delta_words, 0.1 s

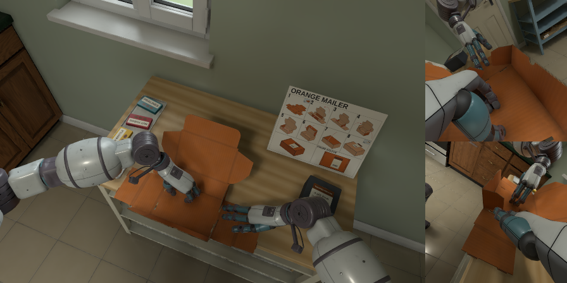R 213 975 310, 7 100 -3, -90 8 42, 35, tips 73 128 91, 38 177 119, 6 189 126. L -60 980 433, 0 100 1, -95 0 32, 36, tips 21 -30 153, 30 -85 154, 6 -86 154. Base. Camera 1823, 5 82 57, 100 -6 0

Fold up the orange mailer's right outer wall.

R right 21 down 7 near 23 tipaway 1 cw 3 tipleft 2 open 1i500500499m500500500 L left 2 down 14 near 1 tipaway 0 close 1t501498500i501499501m500500500 B500500500
